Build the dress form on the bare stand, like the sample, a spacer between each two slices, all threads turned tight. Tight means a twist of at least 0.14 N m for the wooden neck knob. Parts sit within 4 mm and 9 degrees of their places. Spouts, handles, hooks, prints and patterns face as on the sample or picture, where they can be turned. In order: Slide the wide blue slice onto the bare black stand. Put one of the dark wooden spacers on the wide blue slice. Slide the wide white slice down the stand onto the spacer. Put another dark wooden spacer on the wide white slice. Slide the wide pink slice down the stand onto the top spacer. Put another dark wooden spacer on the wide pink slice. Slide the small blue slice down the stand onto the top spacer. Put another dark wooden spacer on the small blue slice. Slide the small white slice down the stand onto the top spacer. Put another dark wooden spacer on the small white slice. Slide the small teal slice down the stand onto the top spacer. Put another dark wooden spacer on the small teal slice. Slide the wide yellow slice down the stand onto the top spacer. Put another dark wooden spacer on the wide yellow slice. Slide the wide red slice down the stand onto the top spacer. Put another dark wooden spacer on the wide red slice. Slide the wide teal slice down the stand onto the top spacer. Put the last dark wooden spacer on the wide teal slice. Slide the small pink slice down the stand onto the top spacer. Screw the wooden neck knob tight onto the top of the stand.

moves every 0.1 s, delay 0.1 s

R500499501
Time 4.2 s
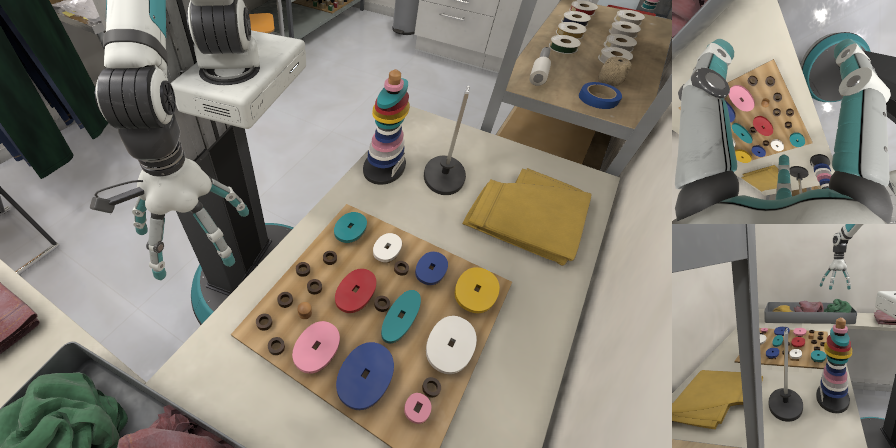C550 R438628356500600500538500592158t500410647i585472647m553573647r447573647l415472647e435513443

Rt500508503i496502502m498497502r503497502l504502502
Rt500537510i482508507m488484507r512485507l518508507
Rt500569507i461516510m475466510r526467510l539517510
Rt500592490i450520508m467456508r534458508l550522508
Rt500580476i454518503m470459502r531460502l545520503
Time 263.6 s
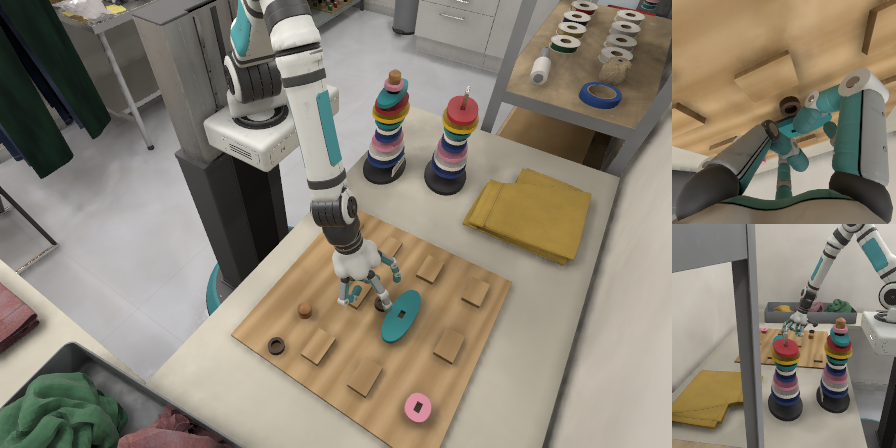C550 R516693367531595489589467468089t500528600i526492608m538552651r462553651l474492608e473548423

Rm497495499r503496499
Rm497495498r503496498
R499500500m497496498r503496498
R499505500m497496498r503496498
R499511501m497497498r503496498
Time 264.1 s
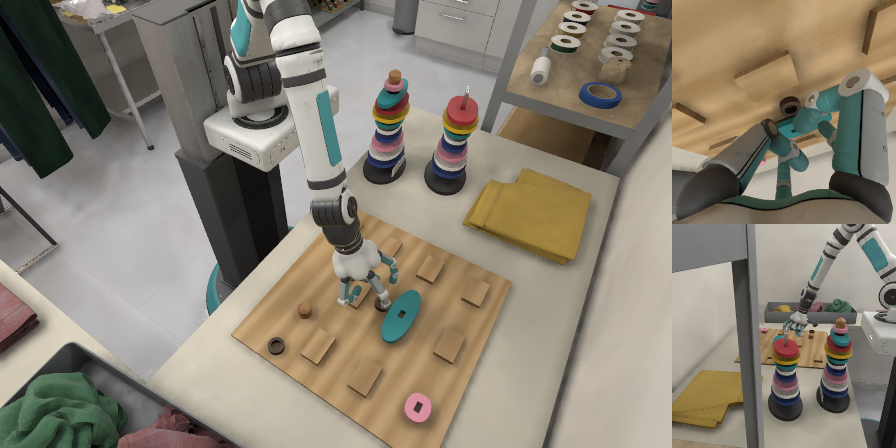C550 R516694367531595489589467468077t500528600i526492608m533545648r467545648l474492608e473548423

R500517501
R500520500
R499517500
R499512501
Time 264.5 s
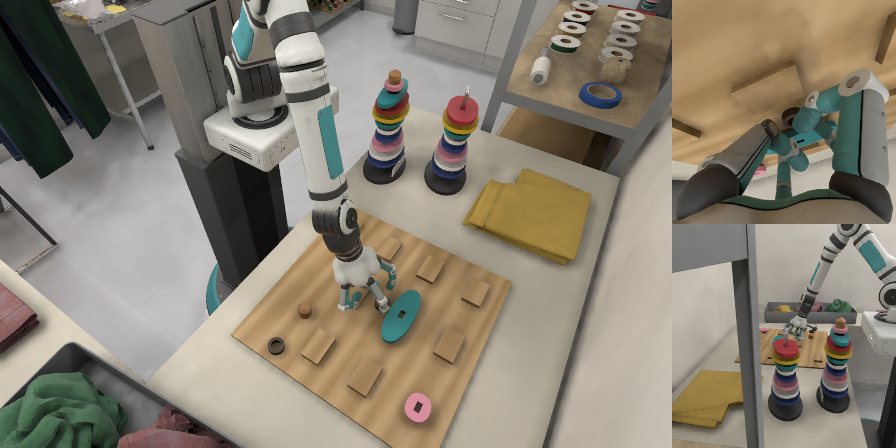C550 R516701367531595489589467468071t500528600i526492608m530542646r469542647l474492608e475552418

R499509501
R499507501
hold
R499500500500499500500
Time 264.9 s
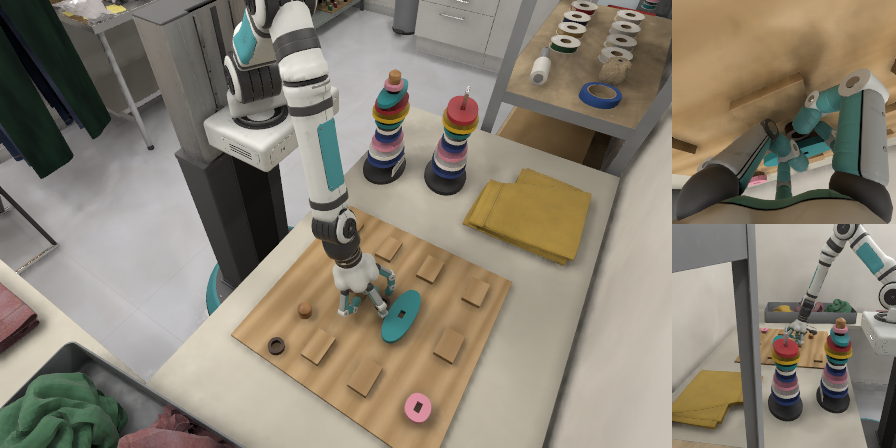C550 R516706367531595489589467468071t500528600i526492608m530542646r470541646l474492608e477555415

hold
hold
Rm494491500r506492500
Rm495493502r506493501
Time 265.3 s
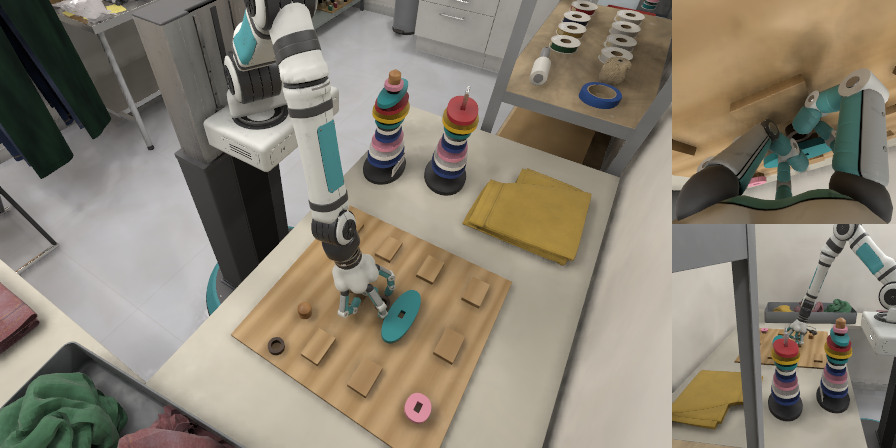C550 R516706367531595489589468469071t500528600i526492608m530542646r470541646l474492608e477556415

Rm495493501r506493501
Rm494492501r506492501
Rm494491500r506491500
Rm494491500r506491499
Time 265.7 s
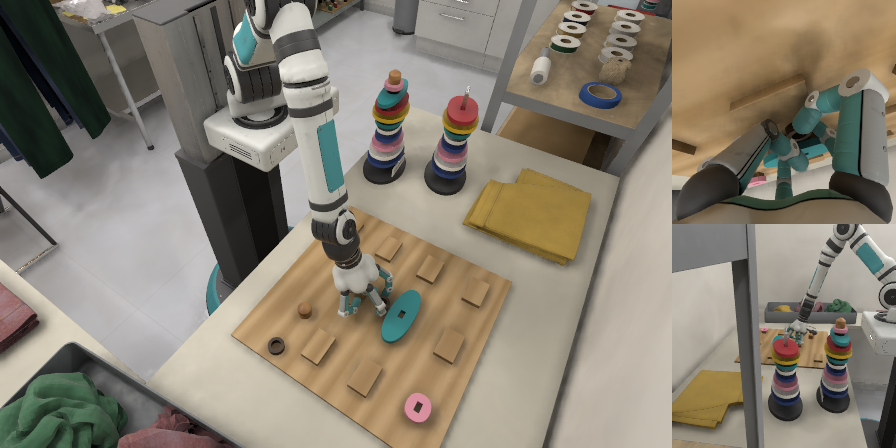C550 R516706367531595489589467469059t500528600i526492608m525535648r475534648l474492608e477555415

Rm493490498r507490498
Rr508490497
Rr510490497
Rr511491496
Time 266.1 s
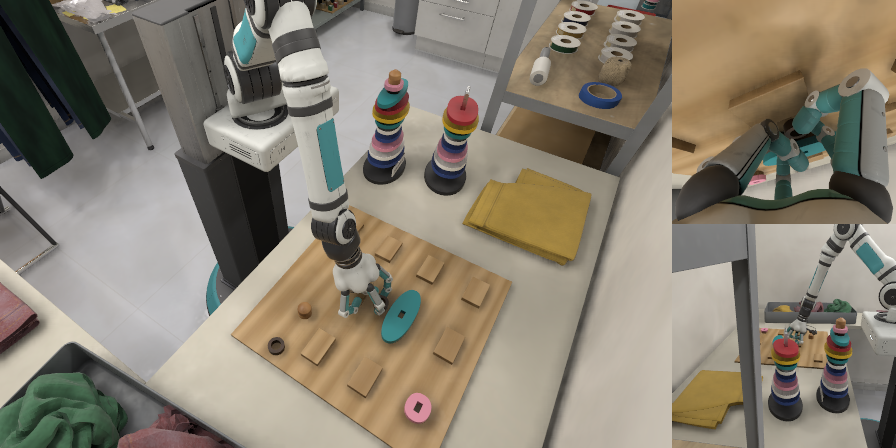C550 R516705367531594489589467469051t500528600i526492608m523530649r478527648l474492608e477555415

Rr513491495
Rr515492494
Rr516493494
R499497503r516497494
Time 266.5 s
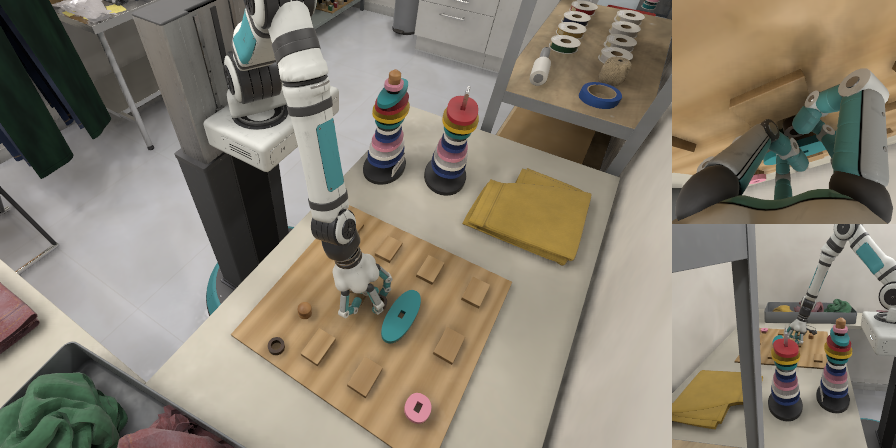C550 R516705366531594489589467469047t500528600i526492608m525528648r481522646l474492608e477555415

R499491503r514500496
R499483501r510506499
R500477502r507511502
R503469509m489496498r504515503
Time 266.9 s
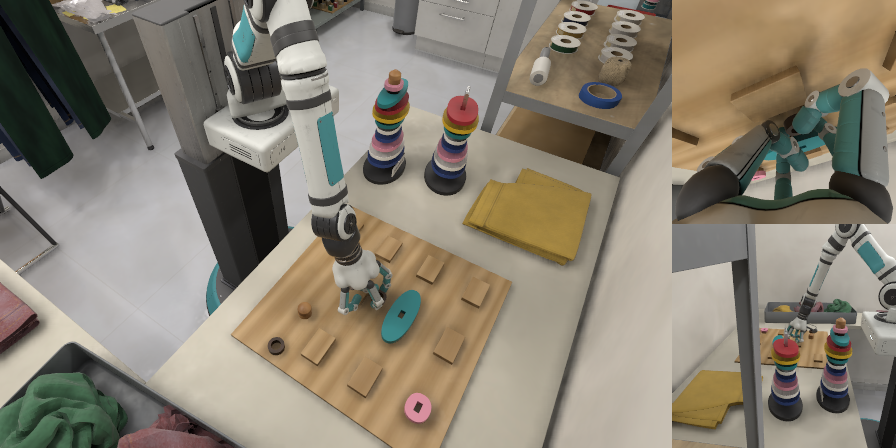C550 R516701367531595489589467469045t500528600i526492608m528527649r484519644l474492608e475553418

R507461517
R511457524500501500500
R514458529
R515460532500500499500
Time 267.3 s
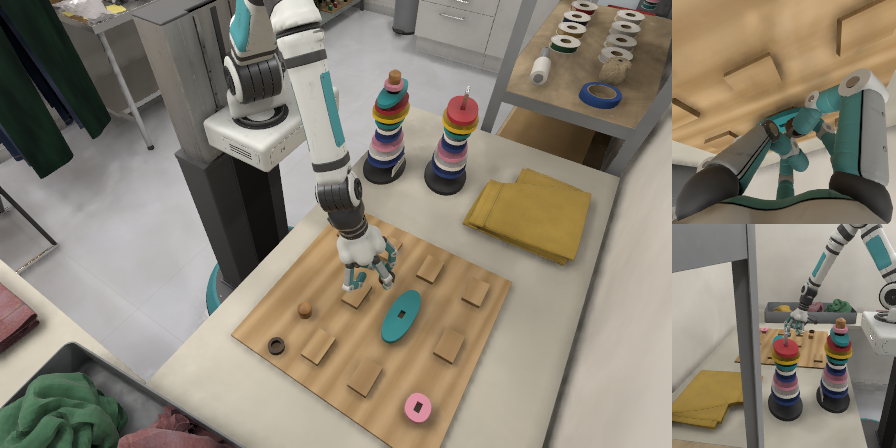C550 R519685373531595489589467468052t500528600i526492608m525524648r481535649l474492608e471543431

R516462533500500499500
R517463534500501499500
R517464536
R517465536
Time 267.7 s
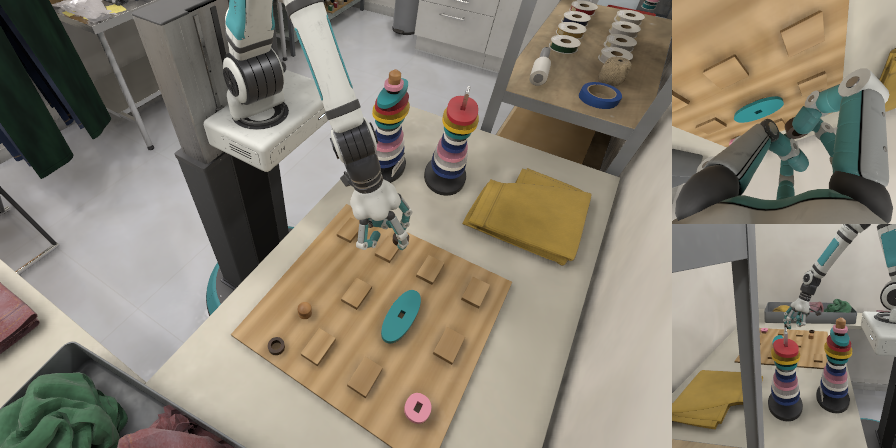C550 R527668388531594488588466468052t500528600i526492608m525523648r481536649l474492608e465535450

R518466537501501499500
R519467537
R519468537
R519468538500501499500
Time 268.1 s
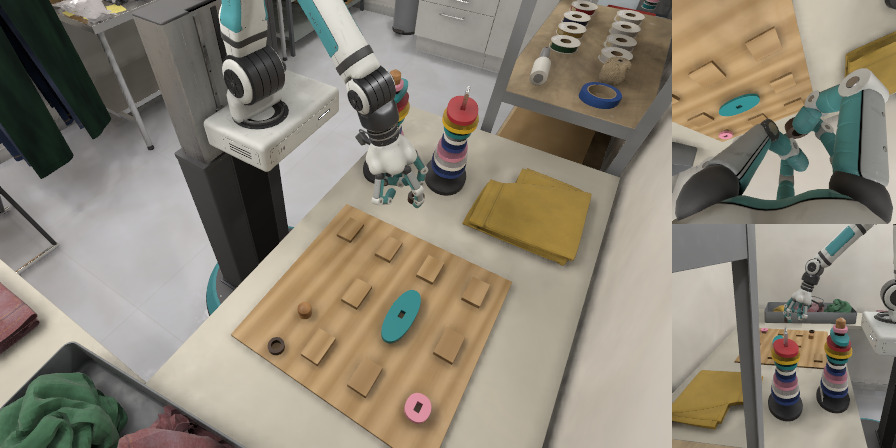C550 R535653404532594487588466467052t500528600i526492608m525523648r481536649l474492608e455531465

R519469538500501498500
R519470538
R520471538
R521471539501500499500
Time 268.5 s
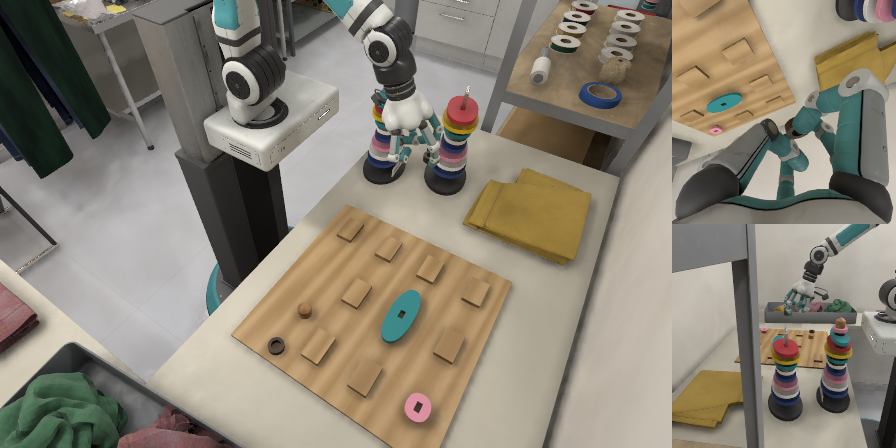C550 R544639422533593486587464466052t500528600i526492608m525523648r481536649l474492608e445531472

R521472540501501499500
R521473540
R522475540500500499500
R523478541500500499500
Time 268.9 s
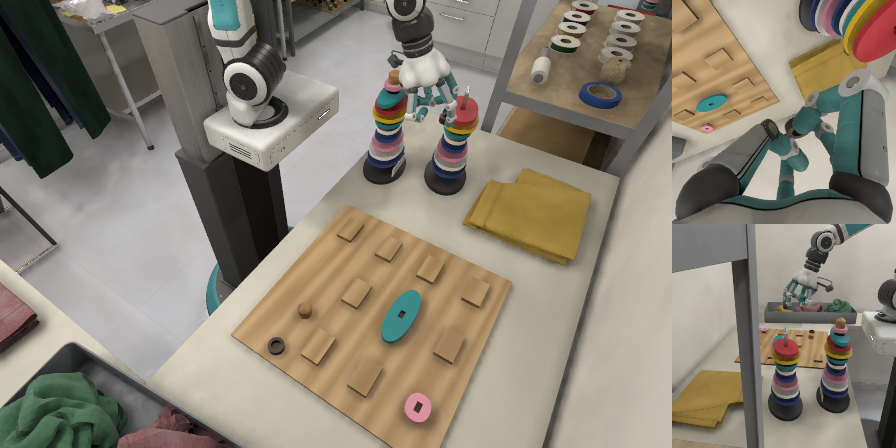C550 R554627440534593486586464465052t500528600i526492608m525523648r481536649l474492608e441532472

R523480542
R524484543501500499500
R524488543
R525497543
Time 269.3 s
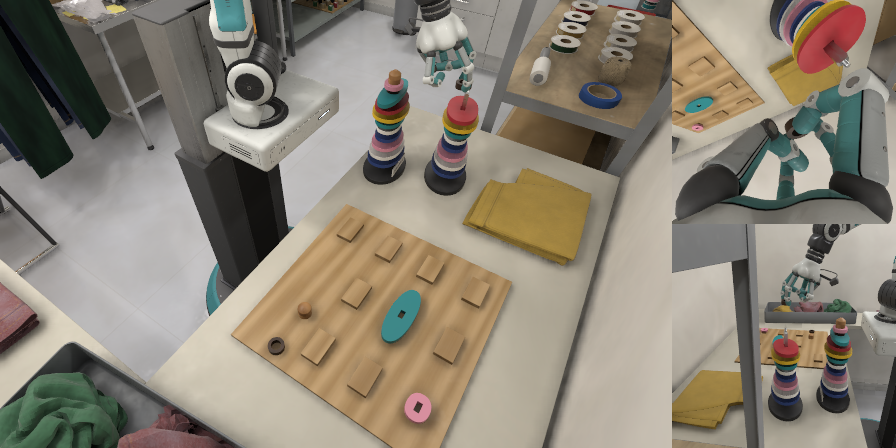C550 R565618459534593485586462465052t500528600i526492608m525523648r481536649l474492608e446531470

R524507541
R518518532
R511524521
R505521509
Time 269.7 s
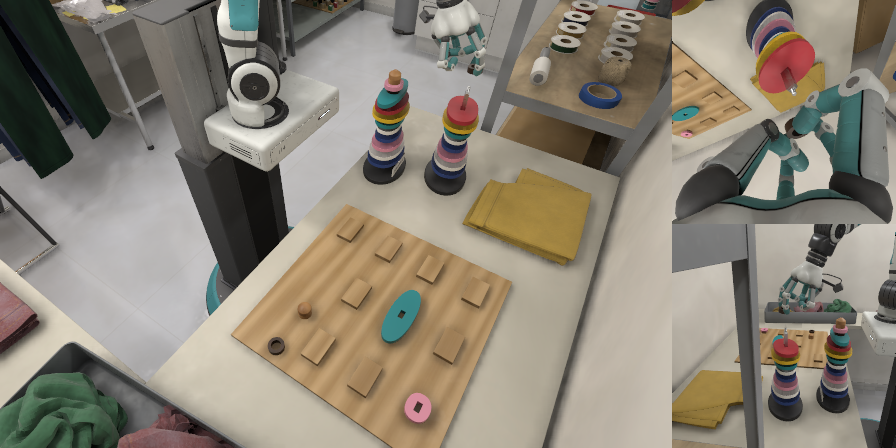C550 R575621476534593485586463465052t500528600i526492608m525523648r481536649l474492608e458531471

R501515502
hold
R498501499
hold
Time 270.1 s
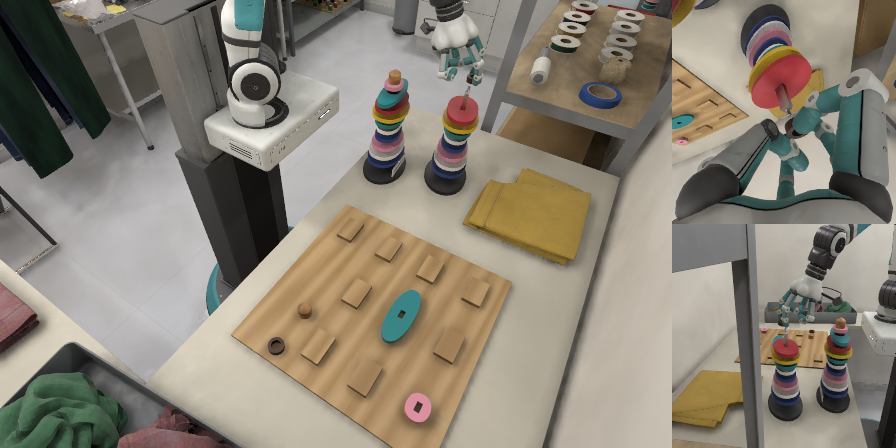C550 R577628479535593486586462465052t500528600i526492608m525523648r481536649l474492608e462532472

hold
hold
hold
hold
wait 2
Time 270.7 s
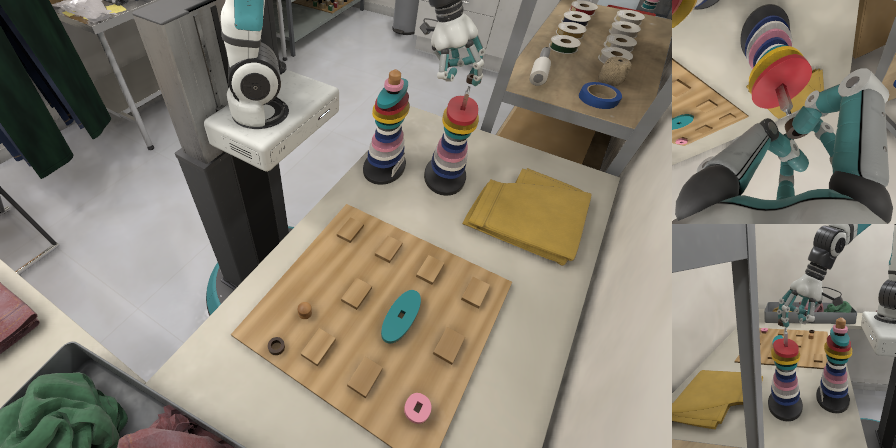C550 R577628479535593486586462465052t500528600i526492608m525523648r481536649l474492608e462532472

hold
R498499498
hold
R499499499
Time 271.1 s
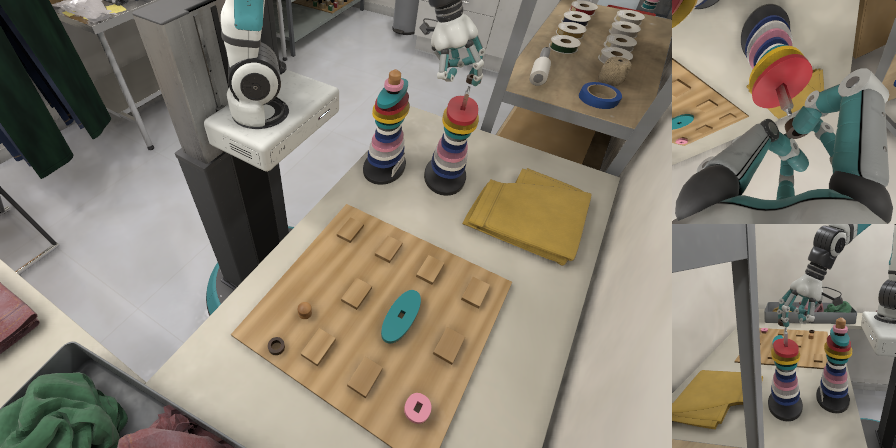C550 R577628478535593486586462465052t500528600i526492608m525523648r481536649l474492608e462532472

hold
hold
R498500499501501500500
R497500499502501501500
R497500499503500501500
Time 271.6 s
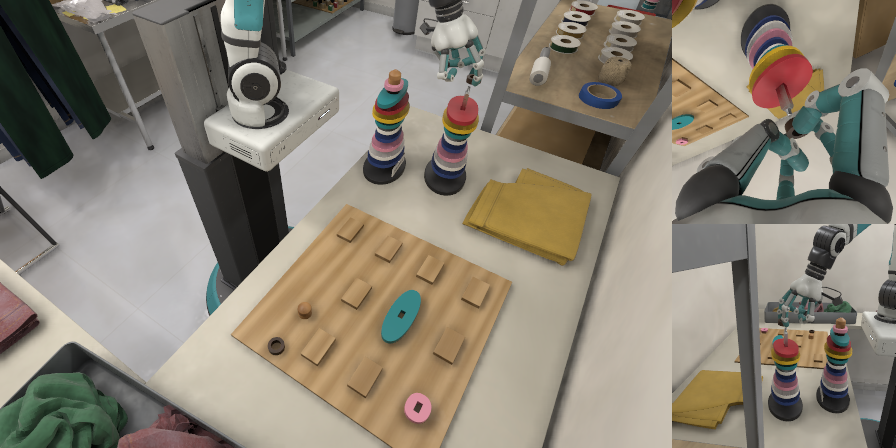C550 R577629478535593486585463464052t500528600i526492608m525523648r481536649l474492608e462532471

R497500499503500501500
R497501499503500501500
R497501499503500501500
R497501499503500501500
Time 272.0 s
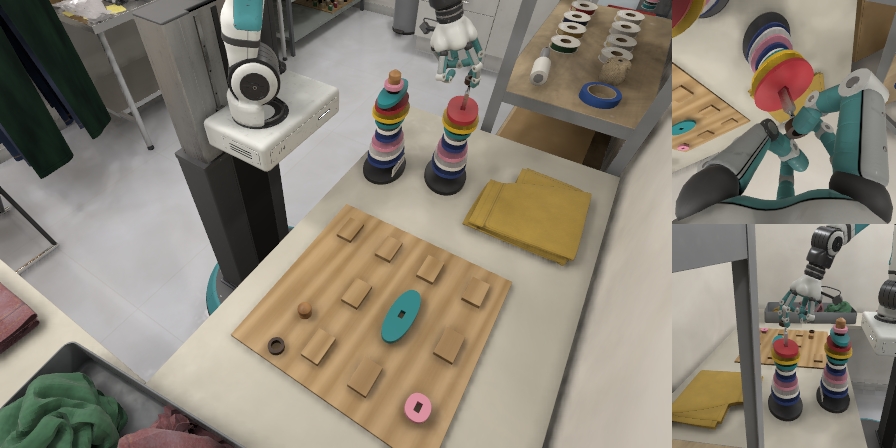C550 R576629478533594490586466462052t500528600i526492608m525523648r481536649l474492608e462532471

R497502499503500501500
R498505498502500501500
R498508499
R498509500501500500500
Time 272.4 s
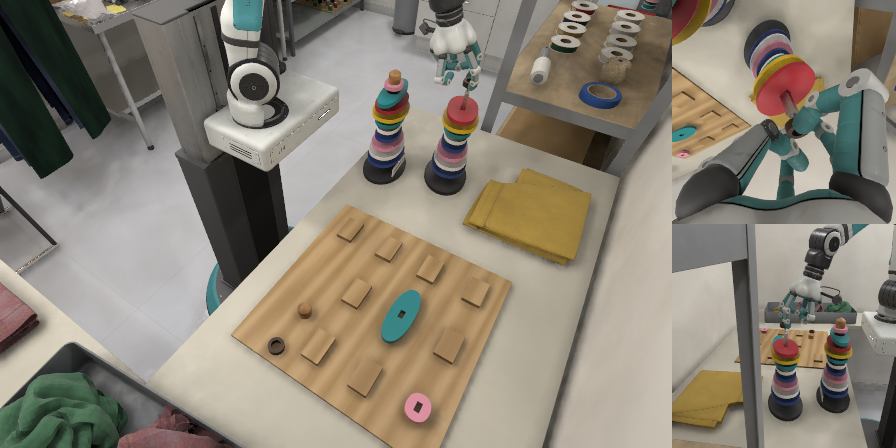C550 R575631478531595494587469461052t500528600i526492608m525523648r481536649l474492608e462532471

R498509500
R499509499
R499509499
R499512499
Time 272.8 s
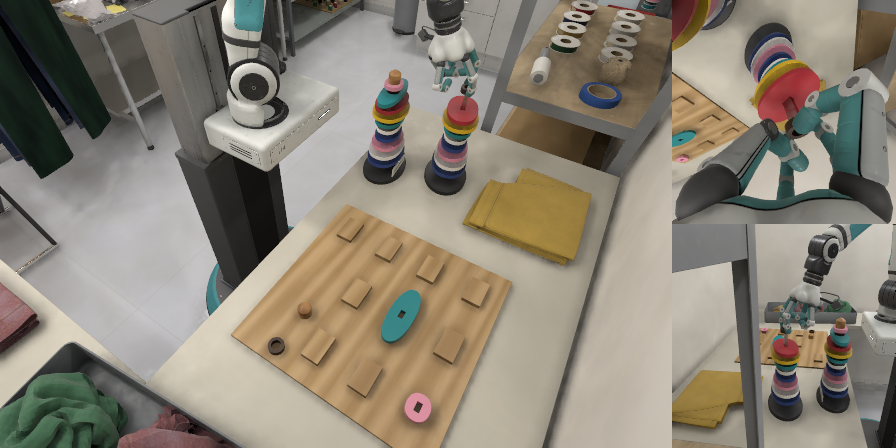C550 R575635478531595495587469461052t500528600i526492608m525523648r481536649l474492608e464532471

R499516500
R499518500
R498518499
R499514499
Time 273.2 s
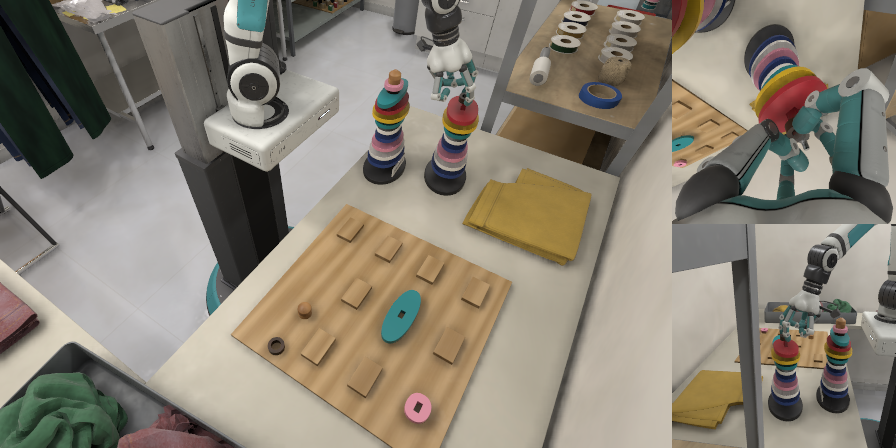C550 R575642478531595495587469461052t500528600i526492608m524522647r482537649l474492608e467533471

R499509499r506497498
hold
hold
hold
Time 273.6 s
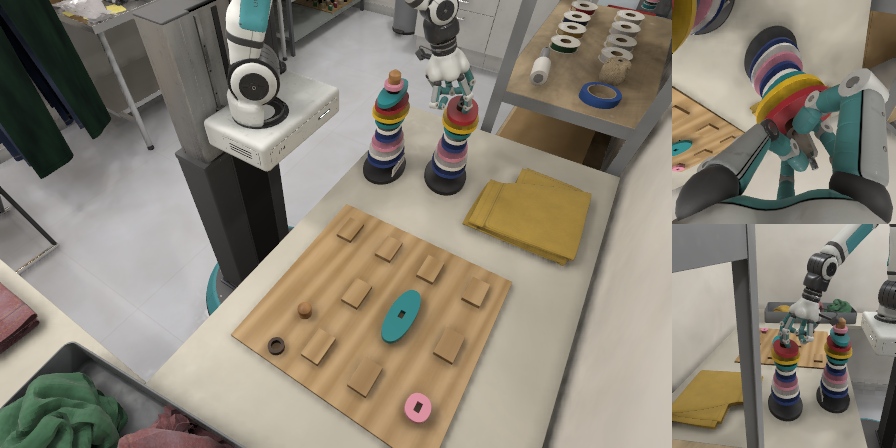C550 R575647478531595495587469461052t500528600i526492608m524522647r482537649l474492608e469533472

hold
Rm506509500r493510500
Rm510514503r490514502
Rm510514503r490514501
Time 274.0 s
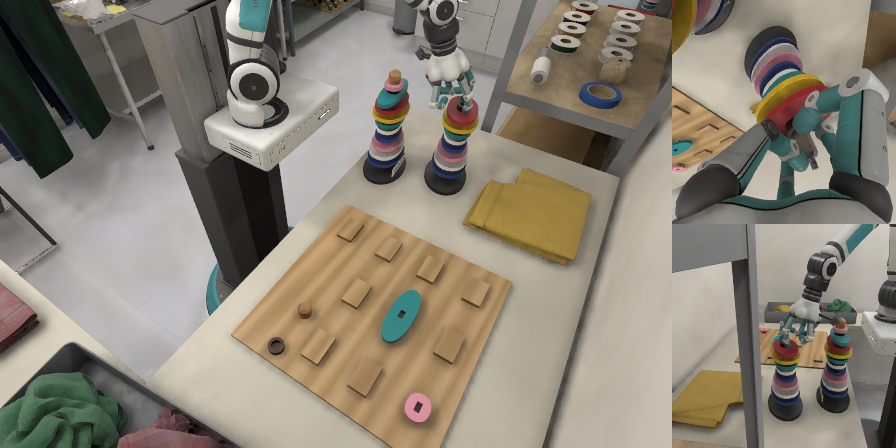C550 R575647478531595495587469461057t500528600i526492608m526525647r480540649l474492608e469533472

Rm510514502r488513500
Rm505513500r490507498
Rm503512499r490505498
Rm502511498r492503497
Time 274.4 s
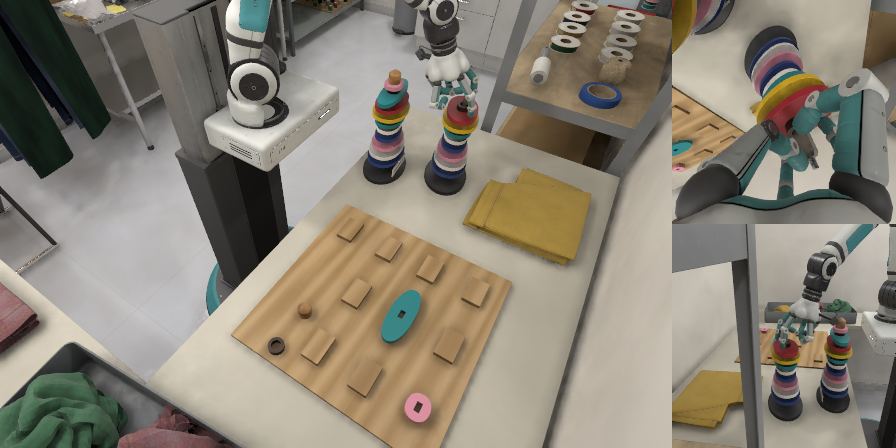C550 R575647478531595495587469461082t500528600i526492608m536542650r466554649l474492608e469533472

Rm503510498
Rm504509497
hold
Rr499500500
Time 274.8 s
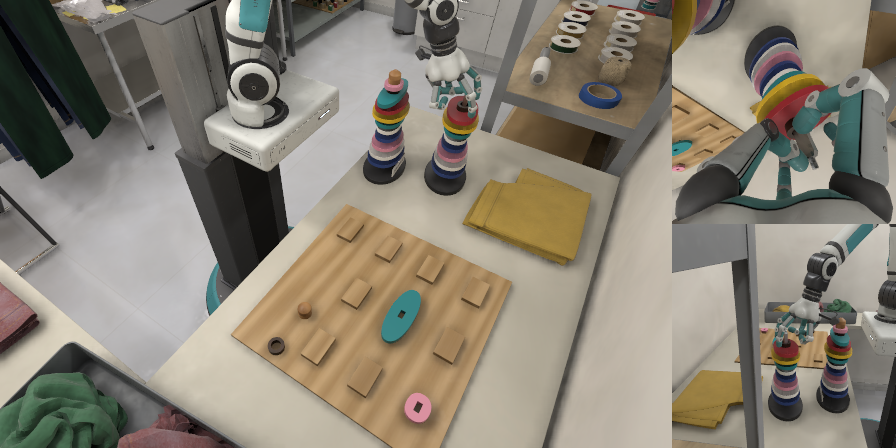C550 R575647478531595495587469461093t500528600i526492608m539553648r460556647l474492608e469533472

hold
hold
R497494500m500501500
R496487501
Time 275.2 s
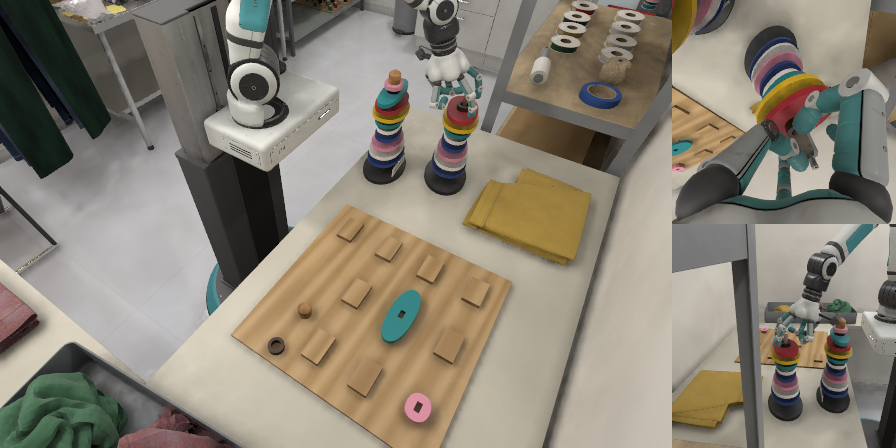C550 R575647478531595495587469461095t500528600i526492608m541556646r459556647l474492608e469533472

R495479499
R494472495500501500500
R492464486500505501500
R491460476500509502500
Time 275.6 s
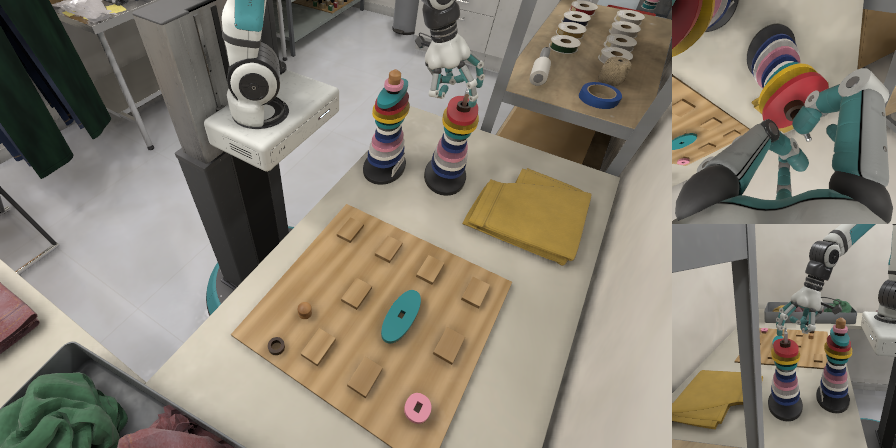C550 R573637477531595494586469459095t500528600i526492608m541556647r459556647l474492608e464532471

R489464467500513502500
R487473460501516502500
R486482456501518503500
R486490454501518503500
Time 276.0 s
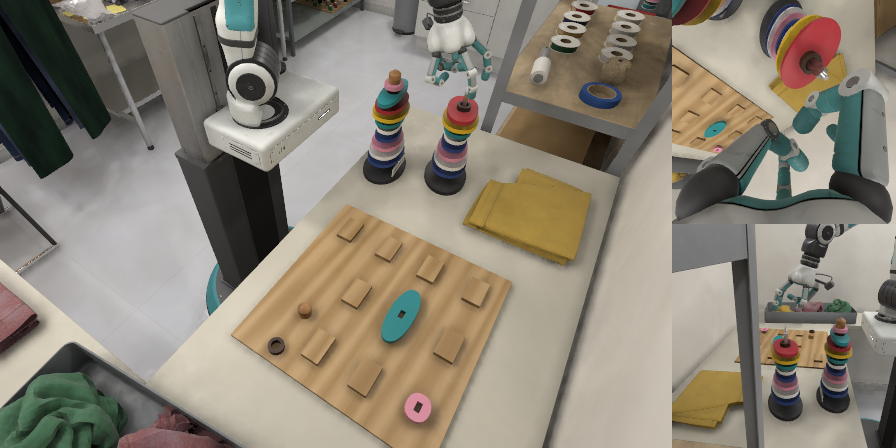C550 R568623461527596489576472442095t500528600i526492608m541556647r459556647l474492608e455531470

R486497454501518503500
R486501453501518503500
R486506453500518502500
R486509454501518502500
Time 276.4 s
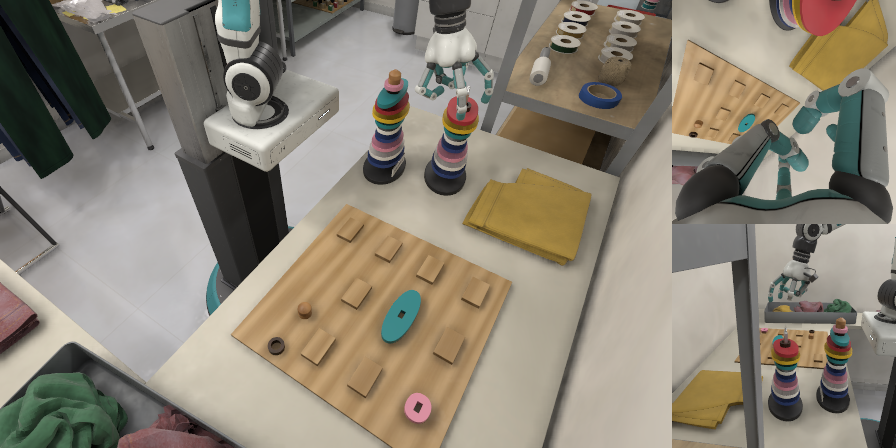C550 R562622441519597485558477422095t500528600i526492608m541556647r459556647l474492608e454531469

R486512455501518503500
R487515455501519502500
R487518456501519502500
R487520457502518502500
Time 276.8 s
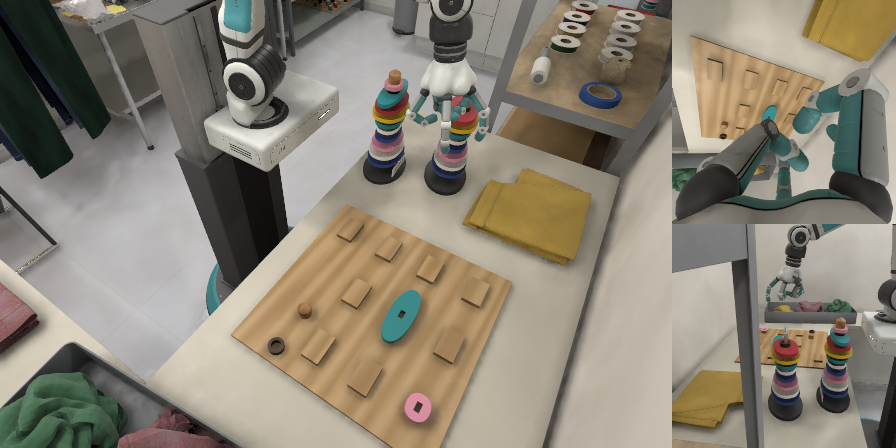C550 R556628421511598484534481408095t500528600i526492608m541556647r459556647l474492608e459532466

R488522458502517501500
R489524459502518501500
R489526460502518501500
R489528462502518501500
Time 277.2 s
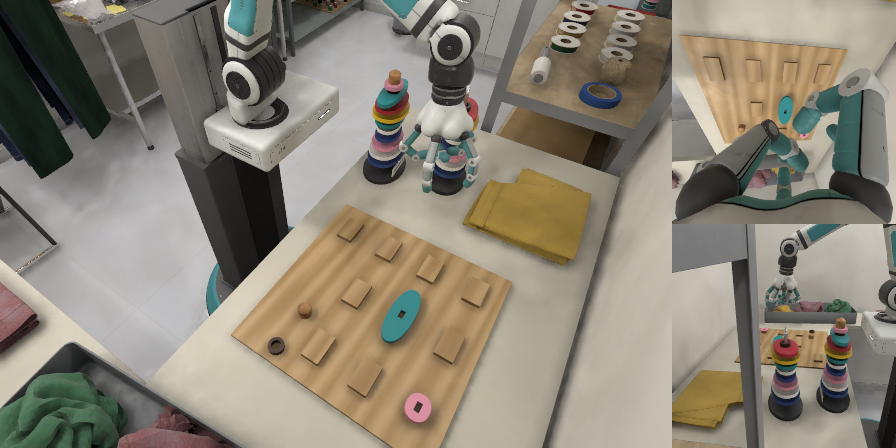C550 R551639402504599486508485401095t500528600i526492608m541556647r459556647l474492608e468533460

R489530463502518501500
R490531464502518500500
R490533466502518500500
R491534467502518500500
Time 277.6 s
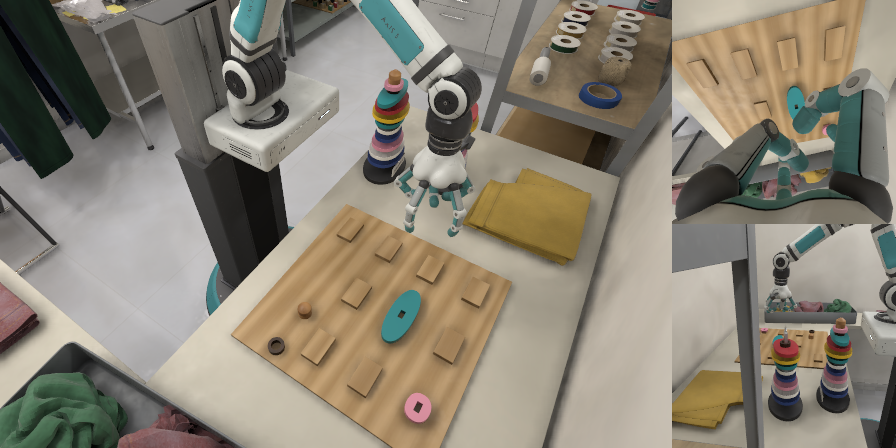C550 R547653386500599490481490402095t500528600i526492608m541556647r459556647l474492608e477538449

R491536469502518500500
R492538471502517500500
R492540473501515499500
R493542476501513499500
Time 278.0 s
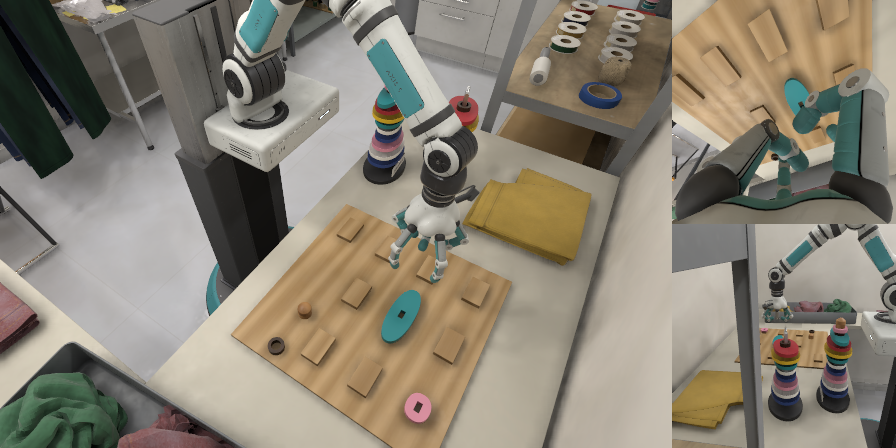C550 R543670372497600494455493411095t500528600i526492608m541556647r459556647l474492608e485546436

R494539482501510499500
R496534488500506500500
R498525494
R499515498
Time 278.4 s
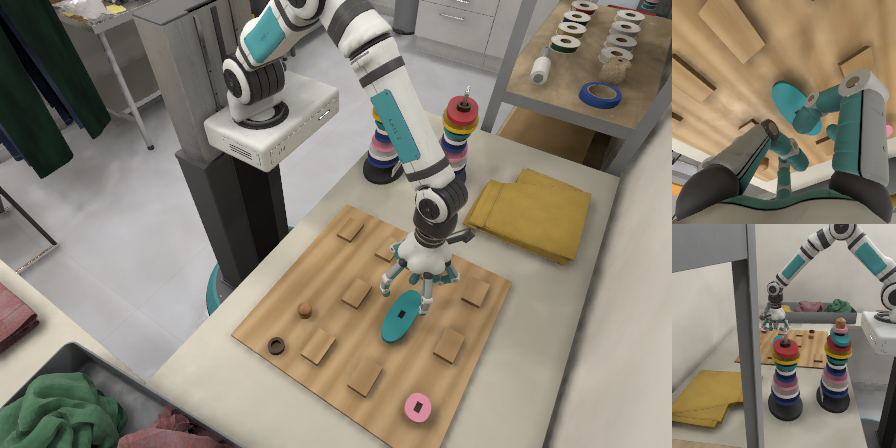C550 R541687365496600496444495417095t500528600i526492608m541556647r459556647l474492608e491555425

R499506500500500499500
hold
hold
hold
hold
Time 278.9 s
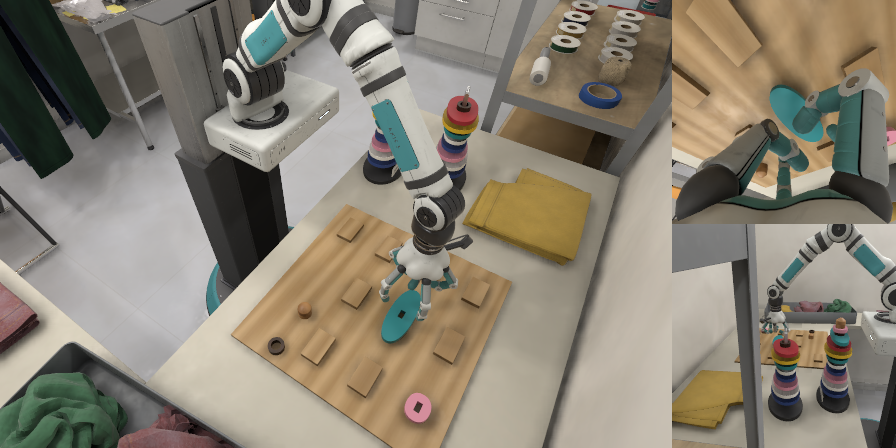C550 R541690365497600496444495417095t500528600i526492608m541556647r459556647l474492608e493558423

hold
hold
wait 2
R499500501
hold
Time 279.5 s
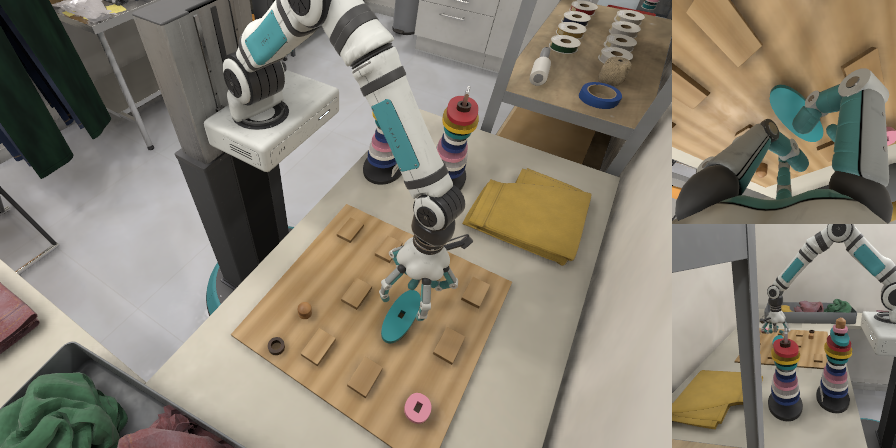C550 R541689365497600496444495417095t500528600i526492608m541556647r459556647l474492608e493558423

hold
hold
R499504500
R499510501
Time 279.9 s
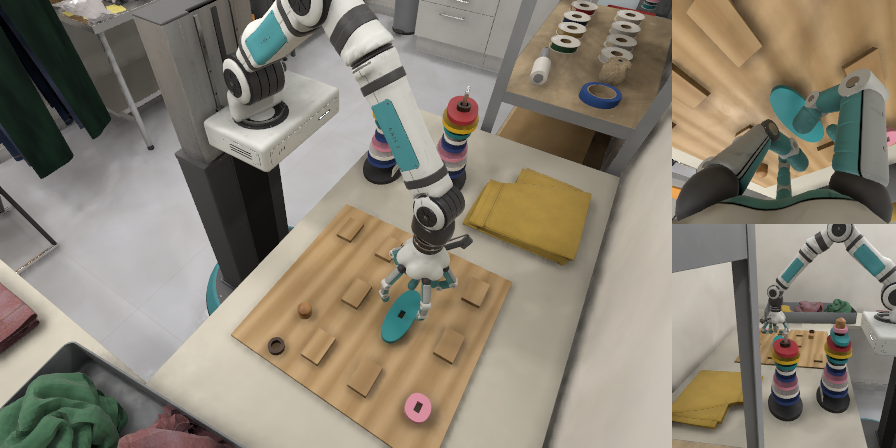C550 R541690365497600496444495417095t500528600i526492608m541556647r459556647l474492608e493558423

R499517500
R500520500
R499518500
R499513500
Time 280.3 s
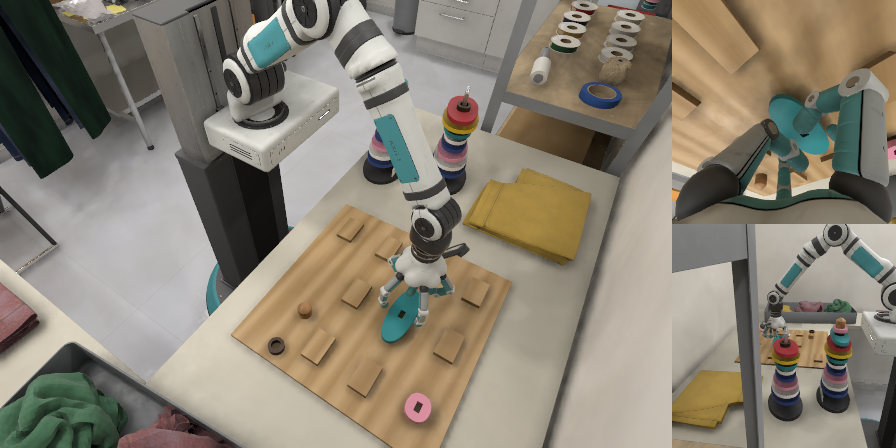C550 R541698365497600496444495417095t500528600i526492608m541556647r459556647l474492608e495561420

R499509500
R499507501
hold
hold
